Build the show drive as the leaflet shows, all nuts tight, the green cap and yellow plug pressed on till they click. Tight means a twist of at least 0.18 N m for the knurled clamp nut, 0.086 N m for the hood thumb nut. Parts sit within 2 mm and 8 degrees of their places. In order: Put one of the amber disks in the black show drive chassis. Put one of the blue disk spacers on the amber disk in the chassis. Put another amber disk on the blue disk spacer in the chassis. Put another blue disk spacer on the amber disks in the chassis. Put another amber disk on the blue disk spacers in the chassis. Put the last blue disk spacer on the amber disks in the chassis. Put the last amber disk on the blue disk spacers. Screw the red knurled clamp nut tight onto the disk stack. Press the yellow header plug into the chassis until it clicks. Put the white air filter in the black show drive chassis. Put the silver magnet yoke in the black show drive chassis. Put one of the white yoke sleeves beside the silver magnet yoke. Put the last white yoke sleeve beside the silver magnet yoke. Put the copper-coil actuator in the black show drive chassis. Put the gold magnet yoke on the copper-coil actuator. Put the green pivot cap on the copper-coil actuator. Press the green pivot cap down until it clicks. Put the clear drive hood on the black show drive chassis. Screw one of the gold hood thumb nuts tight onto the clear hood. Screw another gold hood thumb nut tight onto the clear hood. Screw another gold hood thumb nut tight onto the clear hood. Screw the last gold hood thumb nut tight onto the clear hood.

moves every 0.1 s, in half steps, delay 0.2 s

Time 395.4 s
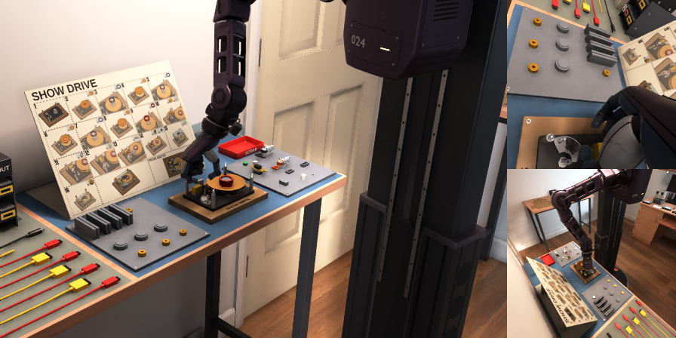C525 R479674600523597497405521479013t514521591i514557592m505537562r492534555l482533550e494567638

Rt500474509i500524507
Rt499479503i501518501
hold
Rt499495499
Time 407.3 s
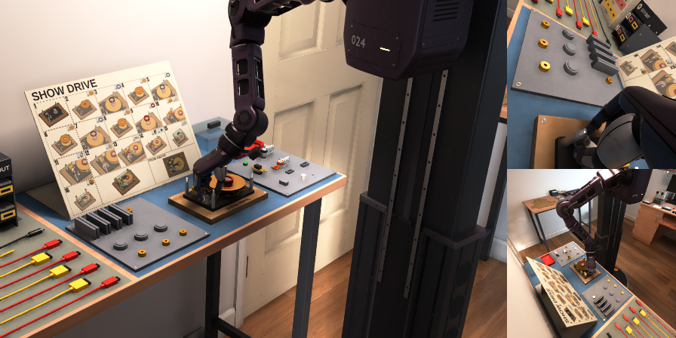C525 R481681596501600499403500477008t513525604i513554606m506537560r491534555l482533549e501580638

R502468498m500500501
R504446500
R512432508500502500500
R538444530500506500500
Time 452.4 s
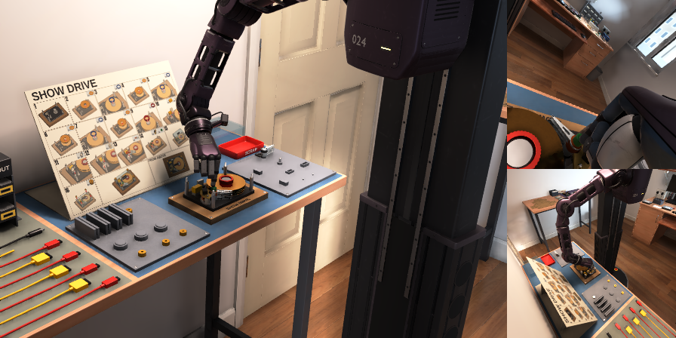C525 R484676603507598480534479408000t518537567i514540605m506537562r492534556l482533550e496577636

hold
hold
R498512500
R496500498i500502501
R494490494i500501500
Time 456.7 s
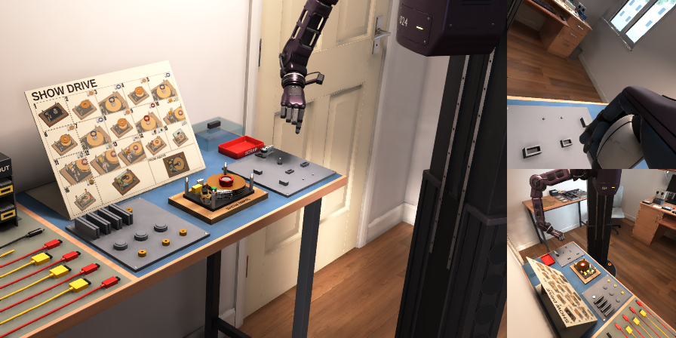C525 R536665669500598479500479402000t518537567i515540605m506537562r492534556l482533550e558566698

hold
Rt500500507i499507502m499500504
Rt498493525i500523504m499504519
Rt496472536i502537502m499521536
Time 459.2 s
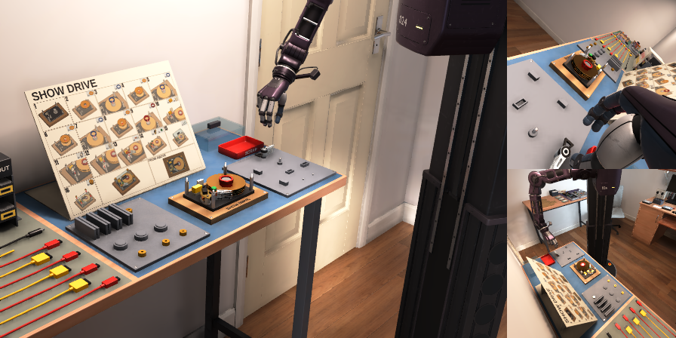C525 R518664682497600493431493428029t513519604i520560606m506561605r492534556l482533550e558561700

R444500538506568496500t500506499i499494499m500495499r500500498l500500498
R444500538506568496500t500502500i500498500m500499500r500501500l500499500
R442500538504568498500t500506499i500497499m500497499r500500499l500500499
R444502538504568498500t500498500i500502500m500500501r500500501l500500501
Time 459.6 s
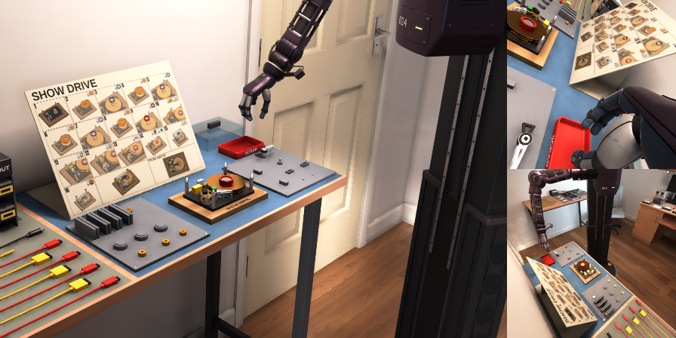C525 R506664690499600498406499467022t513522604i520556605m506558605r492534555l482533549e563564700

R444504538502568500500
R442506538502568500500
R442506538502568502500
R440506538502568502500
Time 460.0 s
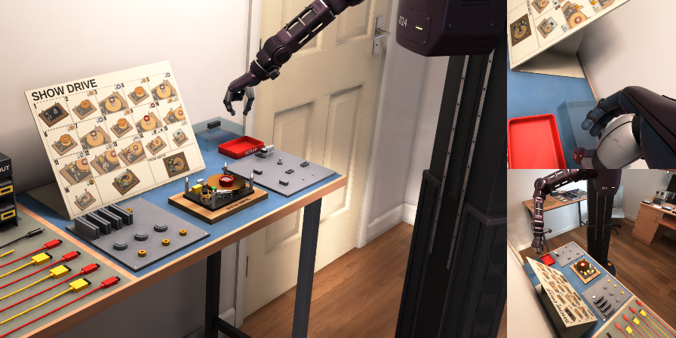C525 R496664697501600499400501507022t513522604i520557605m506558605r492534555l482533550e570577698

R444506536502566500500
R448504534502560500500
R462502522502542500500
hold
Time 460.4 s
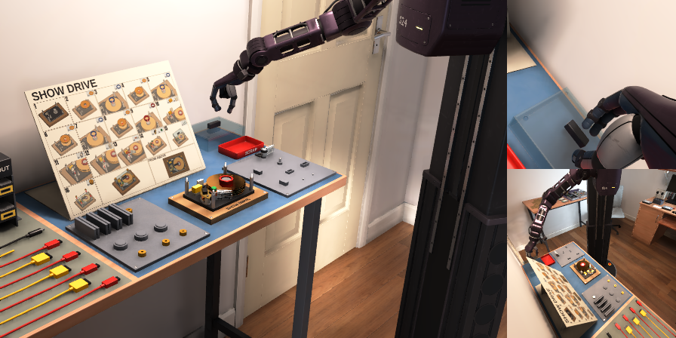C525 R484666706501600499417501556024t513521604i520558605m506558606r492534555l482533550e564596686

hold
R500498498502500502500
hold
hold
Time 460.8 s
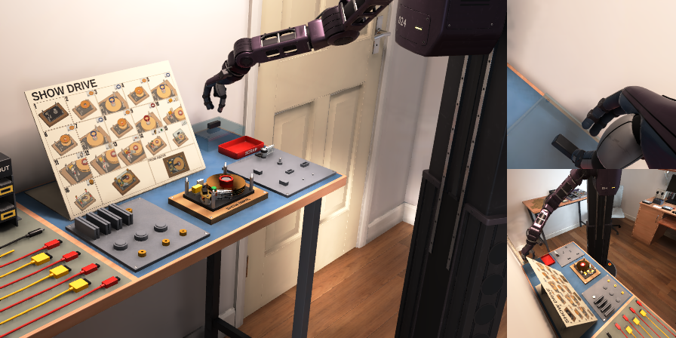C525 R480666708501600499425501567024t513521604i520558605m506558606r492534555l482533550e561598683

R498522502
R498542504
R500548504
R498540502
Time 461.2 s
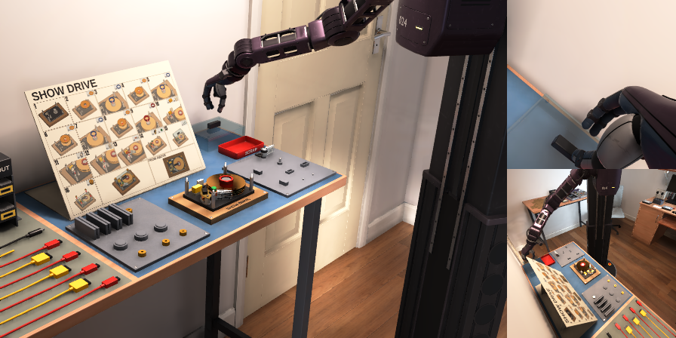C525 R480669709500600499426501567024t513521604i520558605m506558606r492534555l482533550e559599681

R500534500
R500528498
R502516496
hold
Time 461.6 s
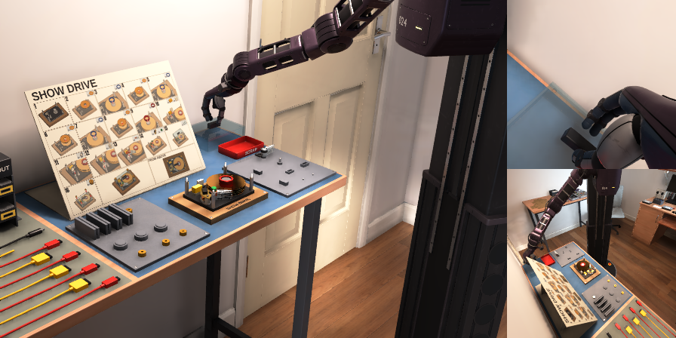C525 R480676710500600499425500567024t513521604i520558605m506558606r492534555l482533550e555602677

R502498498
hold
hold
hold
hold
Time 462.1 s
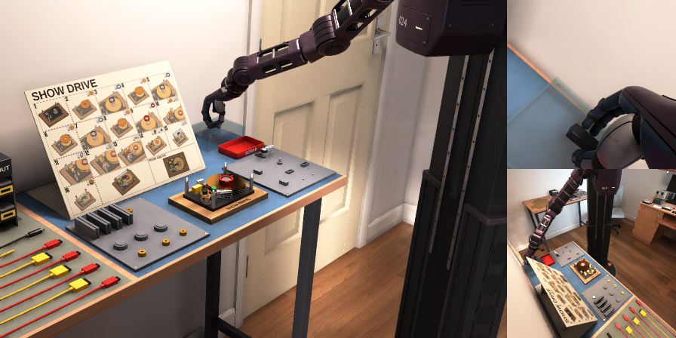C525 R480679710500600499425500567024t513521604i520558605m506558606r492534555l482533550e554602676

hold
R502498498
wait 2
Rt500504500i500496500m500494499
hold
Ri500496500m500495500
Rt500503500i500496500m500496500
Rt500503500i500496500m500496500
Ri500496500m499500500
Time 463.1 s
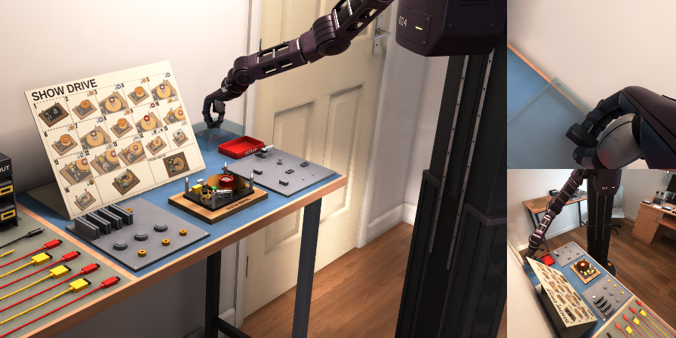C525 R480679710500600499425500567016t513524604i520554605m506552605r492534555l482533550e554602676

Rt500499500i500496500m500501500
hold
Rt500504499i500499499m500497499
Rt500510497i499498498m500494498r500500498l500500498
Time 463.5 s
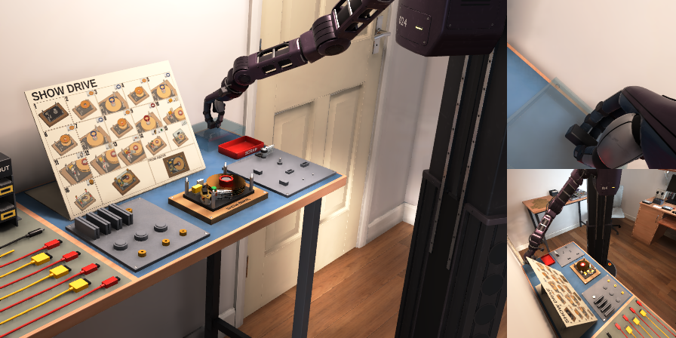C525 R480679710500600499425500567013t513526604i520550605m505551605r492534555l482533550e554602676

Rt501514496i499496498m499493497l501500498
Rt501512497m500495498r500500497
Rt501510497l501501498
Rr500500498
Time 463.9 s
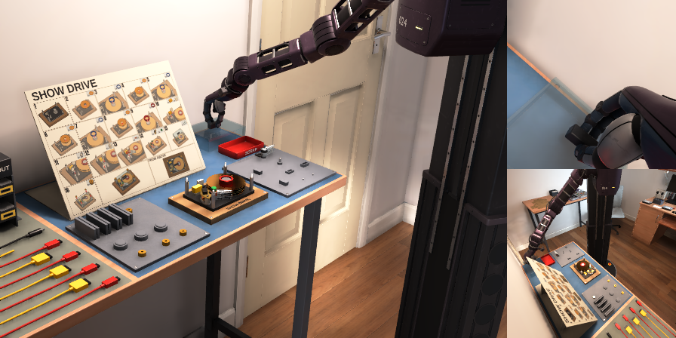C525 R480679710500600499425500567010t513527604i519550605m505550605r492534554l482533548e554602676

Rr500500498l500500498
Rr500500498l500500498
R502488498
R502474496r500500498l500500498
R506454494
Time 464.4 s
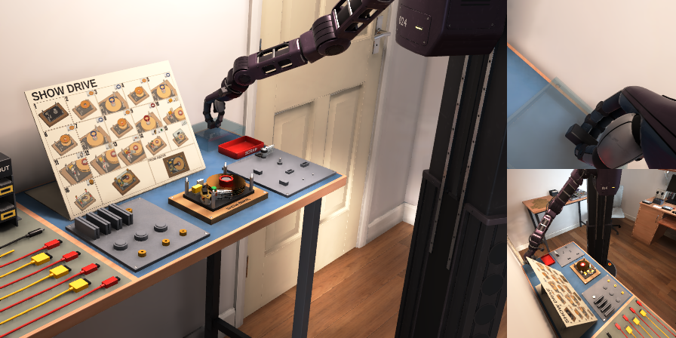C525 R480679710500600499425500567010t513527604i519550605m506550605r492534551l482533545e554602676

R512436486e538472542
R526436468r500501498l500501499
R546456444
R560474426
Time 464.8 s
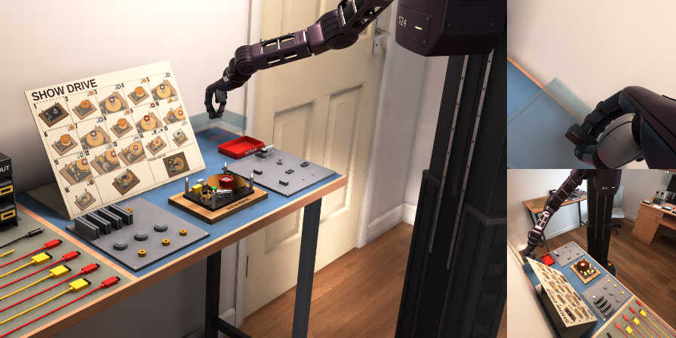C525 R482668707500600500426500567010t513527604i519550605m506550605r492534549l482534544e563598683

R566484418
R564488418
R566492418498500498500m499494497r499501499l500501499
R564490420e554508494
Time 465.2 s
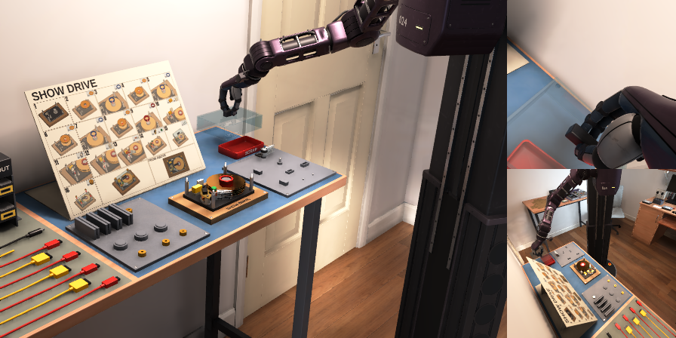C525 R495664692500600500426500567010t513527604i519550605m506550605r492535548l482534543e577599685

R564490418498498498500
R558490416
R552490412
R538490408
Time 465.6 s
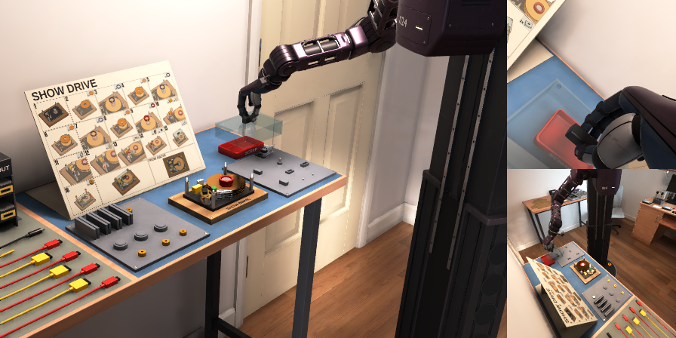C525 R506662678500600499425501566010t513527604i519550605m505549605r491535547l482535542e586601684

R522490406498500500500e504530468
R506490416e494532466
R494492438e496538454
R488492452e524568390
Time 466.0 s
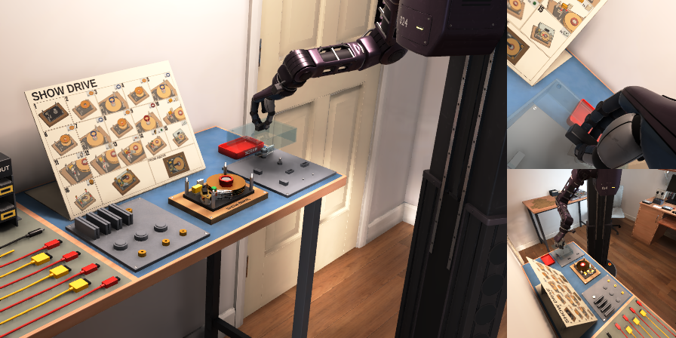C525 R513660658500600498425501566010t513527604i519550605m505549605r491535547l482535542e591608676

R492494460e536580344
R496496458e524562356
R488496444e500544366
R476494428e480534360
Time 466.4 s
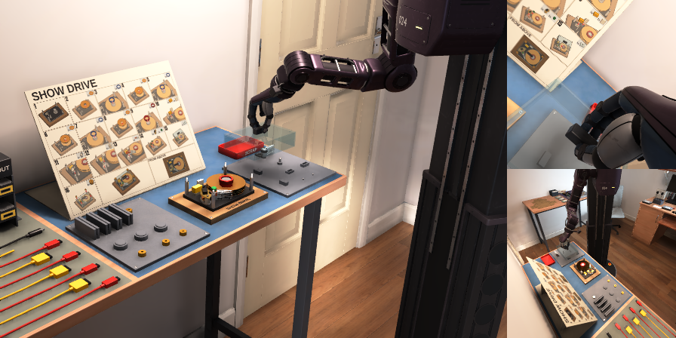C525 R511658650500600498425502566010t513527604i519550605m505549605r491535547l482535542e595621651

R466494420e468524366
R462492422e462512394
R462494430e460504422
R462496438e460500440
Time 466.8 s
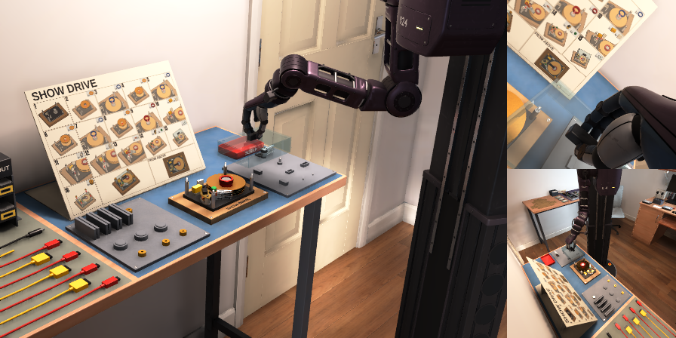C525 R506657637501600498425502566010t513527604i519550605m505549605r491535547l482535542e592626631

R460498442e458498452
R456498446e456496460
R454500448
R456500448
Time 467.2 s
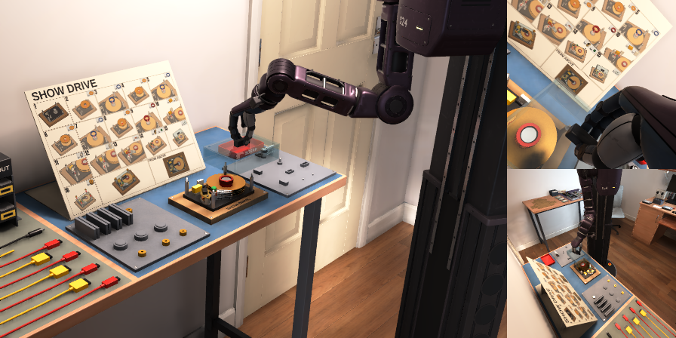C525 R498657625501600498425502566010t513527604i519550605m505549605r491535547l482535542e584626617

R458500452
R464500458
R478498472
R492498486
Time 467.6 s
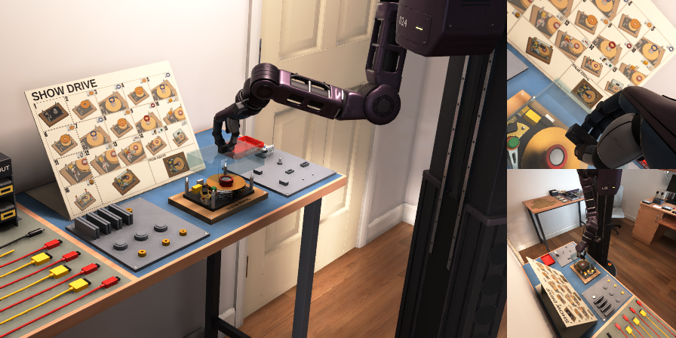C525 R489657614501600498425502566010t513527604i519550605m505549605r491535547l482535542e573624609

hold
hold
hold
hold
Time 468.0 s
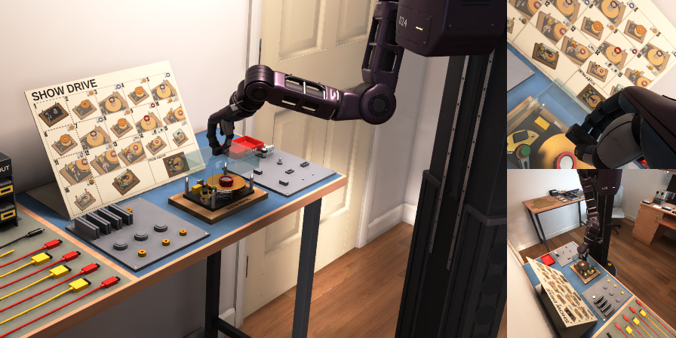C525 R487657613500600498425502566010t513527604i519550605m505549605r491535547l482535542e572624608

hold
R502500500
hold
hold
hold
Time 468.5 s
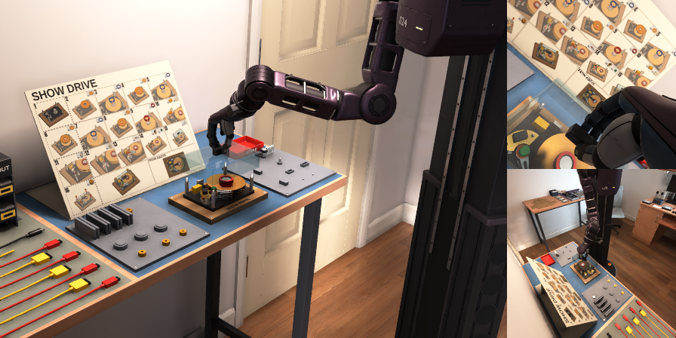C525 R487657613500600498425502566010t513527604i519550605m505549605r491535547l482535542e572624609

R500508498500496500500e500504516
R500520498500494502500e502506528
R500528498e500506534
R500530498e498506536
R500532498e494504538
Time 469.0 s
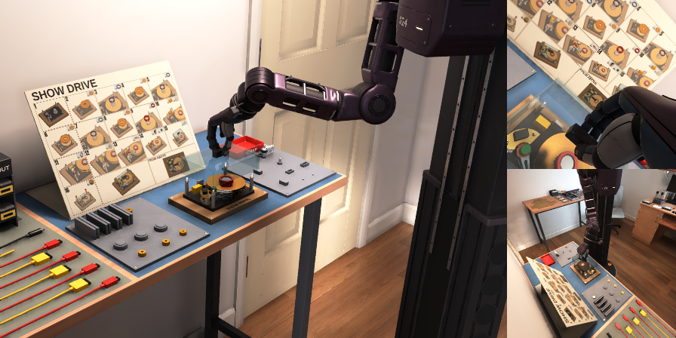C525 R487659613500600498424501565010t513527604i519550605m505549605r491535547l482535542e572625611

R502532498e494504536
R502532498e496502530
R502528498t499510497m500495498r500501500e496502522
R502516498
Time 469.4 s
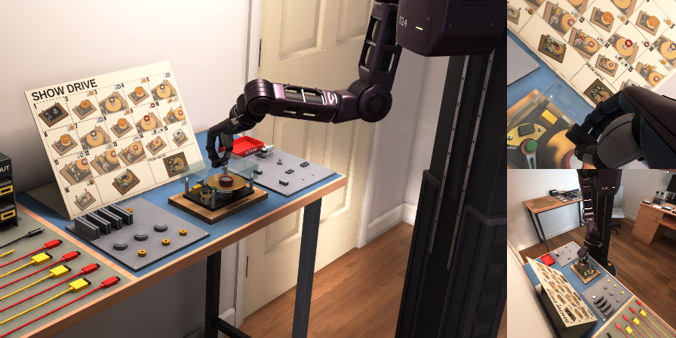C525 R487666613500600498423501564010t513527604i519550605m505549605r491535547l482535542e571626619

hold
hold
hold
R500500498502502500500
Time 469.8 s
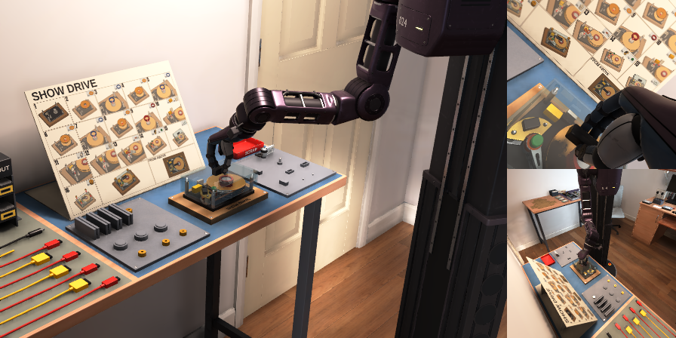C525 R487670613500600498423501564010t512527604i519550605m506550605r491536547l482535542e571626621

R498502498504506500500e490498502
R498502498504506500500
hold
hold
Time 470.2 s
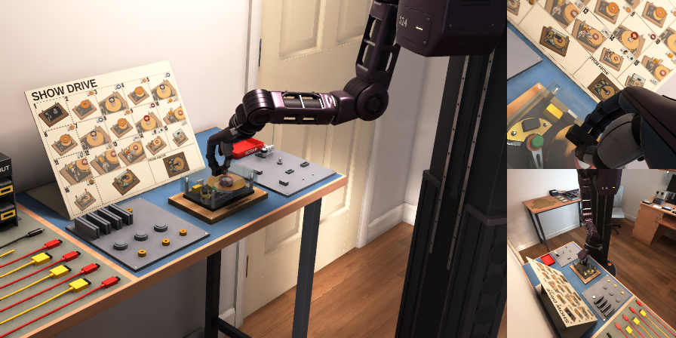C525 R487671613500600499425500566010t512527604i519550605m506550605r491536547l482535542e570626621

hold
R504502498
R506506498500502502500t501510497m499494497
R504510498
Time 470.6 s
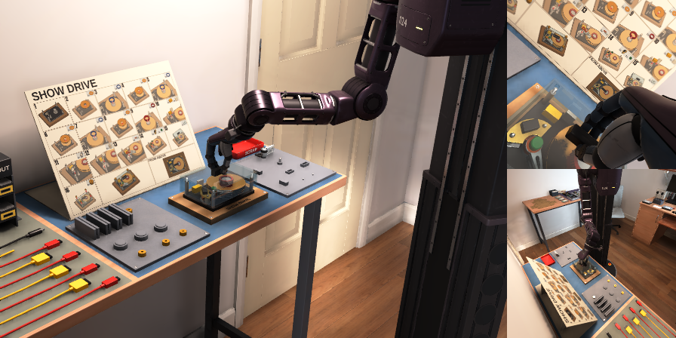C525 R487671613500600500425500567010t512527604i519550605m506550605r491536547l482535542e569626621

R502510498
R500510498
R502510498
hold
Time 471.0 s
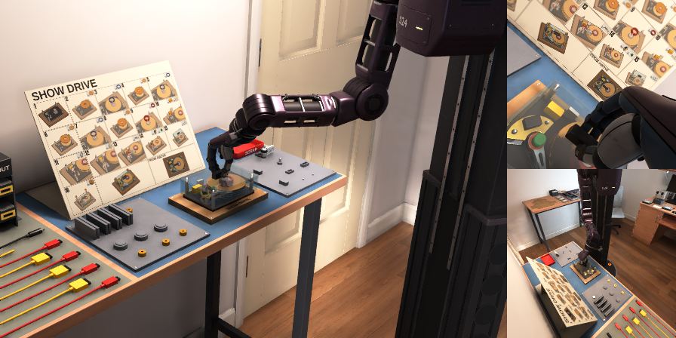C525 R487673613499600500426499567010t513527604i519550605m505550605r491536547l482535542e570626621

hold
R502502498t501507498i500497499m500496498
Rt500502500i500499500m500498500
Rt500499500i500501500m500501500
Rt500498500i500502500m500502500
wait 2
Rt500499500
hold
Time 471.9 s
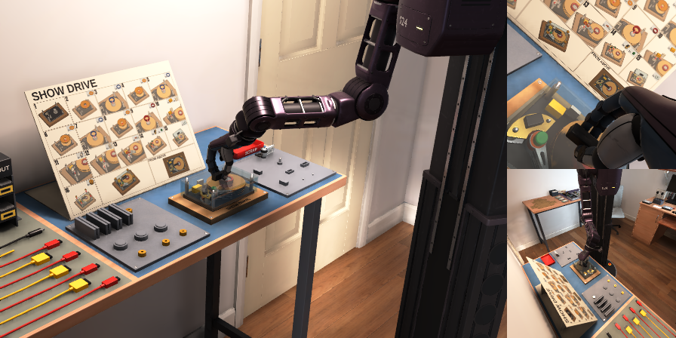C525 R487674613499600500426499567014t513525604i520552605m505552605r491536547l482535542e570626621

Rt500498500
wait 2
R500488498
R500476498
R500466498t500500501i500501500m500502500r500500501l500500501
R502460498i500502500r500499504l500499503
R502460498r500497504l501498505
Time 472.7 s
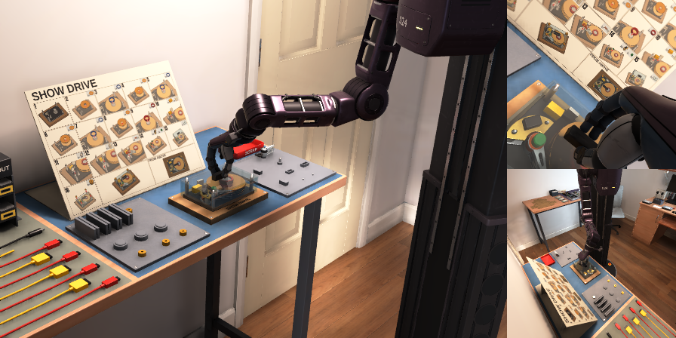C525 R487672613499600500426499567015t513524604i520552605m505552605r491536547l482535542e570626621

R500466498r500498505l500499503e504500480
R500480498m500501501r500500503l501498503e504498478
Rr500500503l501499502
R502498498500500500500i500501500l501499502
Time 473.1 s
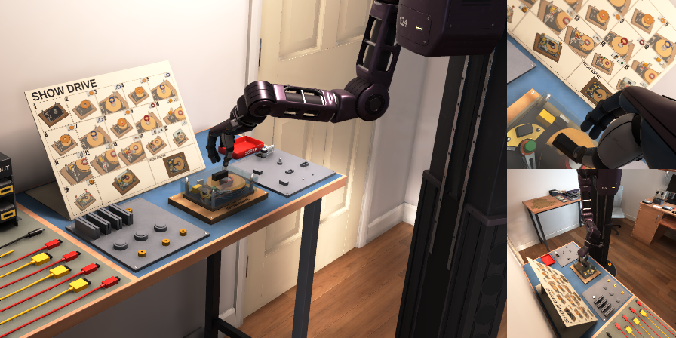C525 R487664613499600500426499567017t513524605i520554605m505554605r491534552l482534547e571626618

Rr500500502
Rl500500501
R500500498r500500501l500500501 B503501501
B510504506
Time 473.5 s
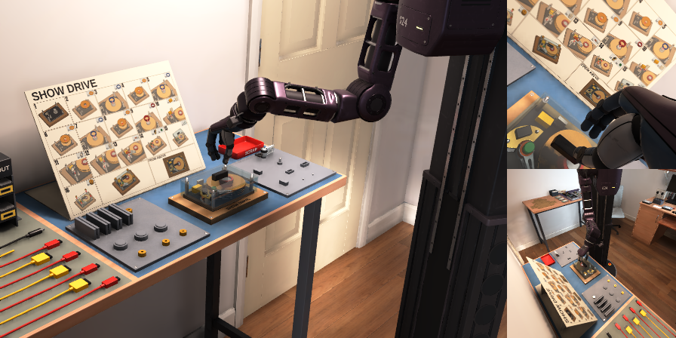C525 R487663613499600499426500567018t513524605i520555605m505555606r492534555l482532549e571625618

B521509512
B533514518
B544518523
B552522528
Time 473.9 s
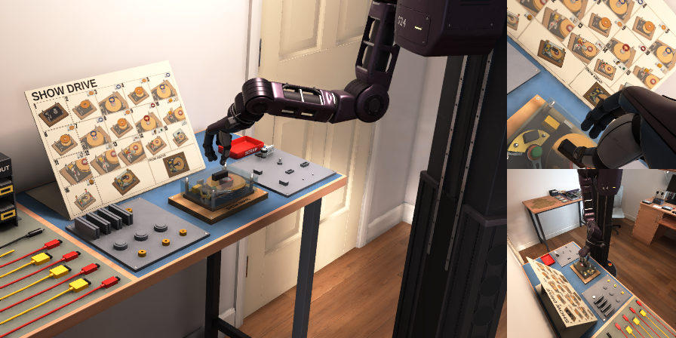C525 R485663609499600499425499566018t513524605i520555605m505555606r492534555l482532550e567625615

B557524532
B560526534
B562527535
B561527534
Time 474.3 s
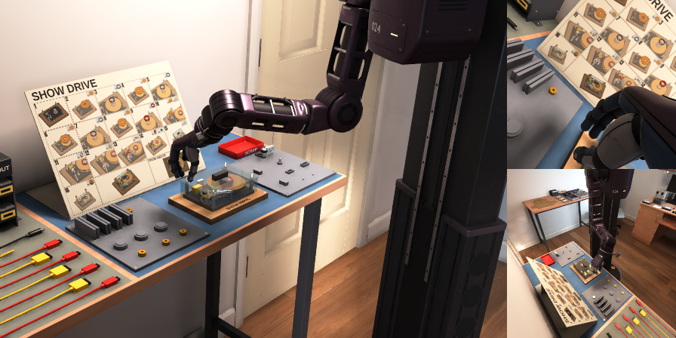C525 R466664583499600499420500560018t513524605i520555605m505555606r492534555l482532550e549625596

B558525532
B553523529
B545519525
B536515520
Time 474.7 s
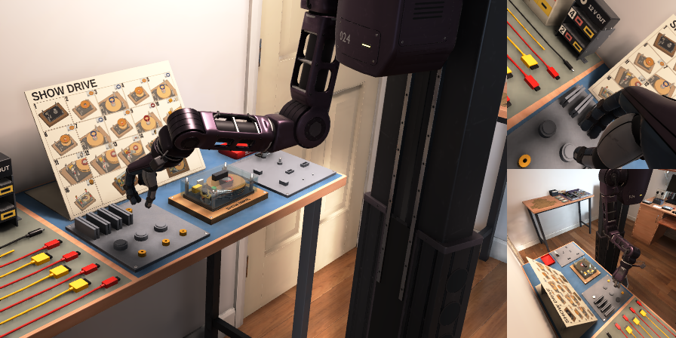C525 R448664550499600499414500552018t513524605i520555605m505555606r492534555l482532550e528625571

B525510514
B513506508
hold
hold
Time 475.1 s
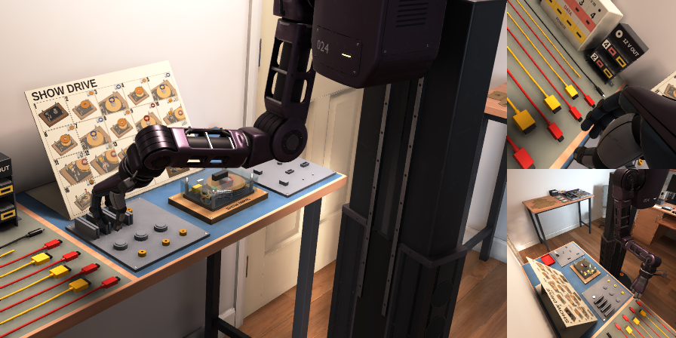C525 R437664528499600500411500547018t513524605i520555605m505555606r492534555l482532550e517625555

hold
hold
hold
hold
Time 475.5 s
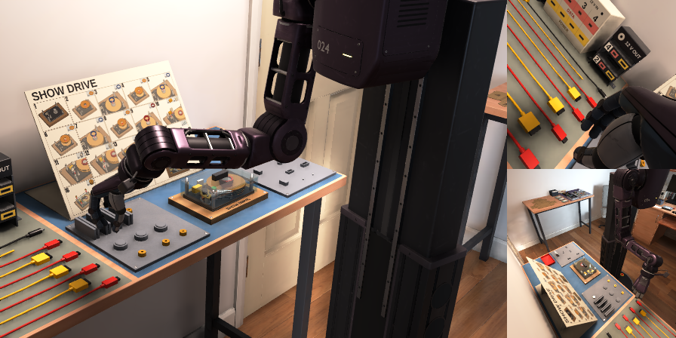C525 R438663528499600499411500546018t513524605i520555605m505555606r492534555l482532550e517625554

hold
hold
hold
R498498500500500504500
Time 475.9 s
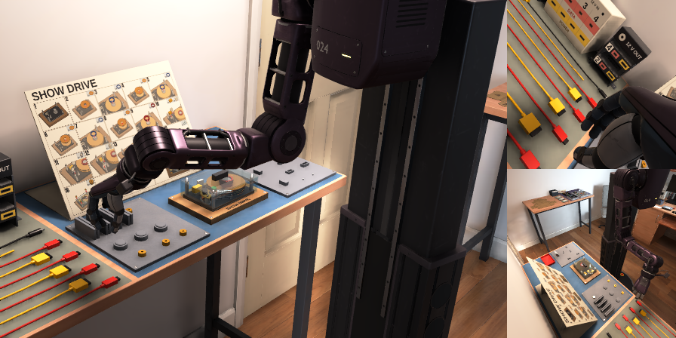C525 R437664527499600499411500546018t513524605i520555605m505555606r492534555l482532550e516625554

R492494506502496510500
R482486512506492520500
R472476518510488532500e512504528
R466466522512482544500e518504538
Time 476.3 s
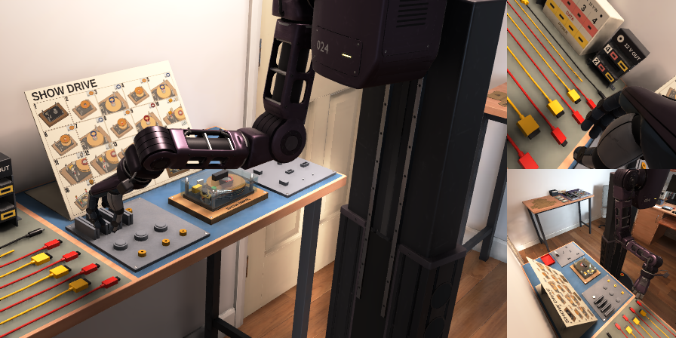C525 R436663528496600500411497545018t513524605i520555605m505555606r492534555l482532550e517625555

R464456524514472552500e520504556
R464446526516464558500e518502576
R466440530520452562500e510494602
R472444530522442560500e498482626
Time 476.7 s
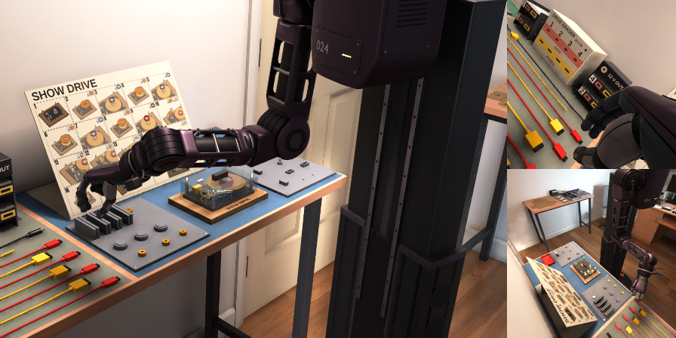C525 R428655533464593505411464529018t513524605i520555605m505555606r492534555l482532550e520626566

R486454524524432550500e486468640
R508470512524422538500e478454642
R534488500528412524500e472438642
R562510494530408508500e466422632
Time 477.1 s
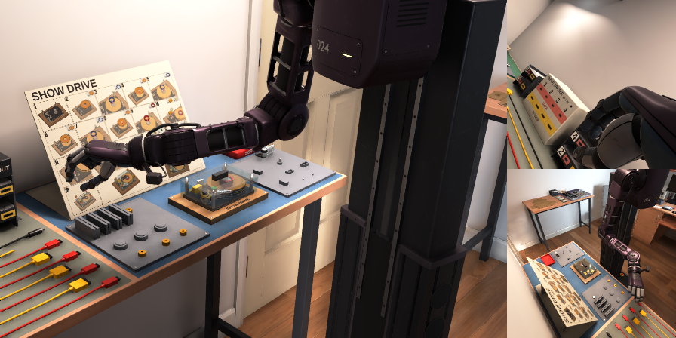C525 R422645538434575498425434493018t513524605i520555605m505555606r492534555l482532550e519623586

R588532500534406494500e460410620
R608548514540408480500
R614558534544414468500
R612556556546424462500e448402568
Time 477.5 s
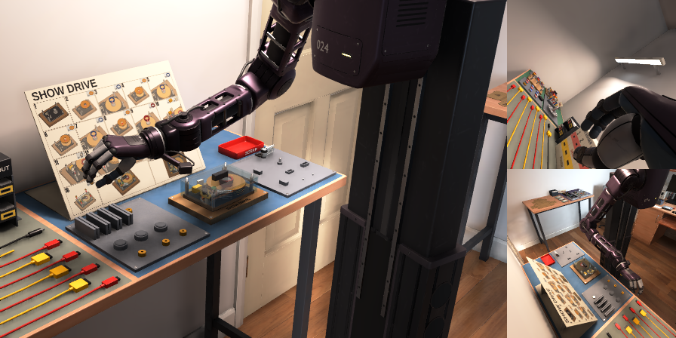C525 R433646538437572471454435440018t513524605i520555605m505555606r492534555l482532550e513609612

R598550572546438460500e448408550
R582540582546452462500e448416536
R564528582544462466500e452426524
R548516574538470472500
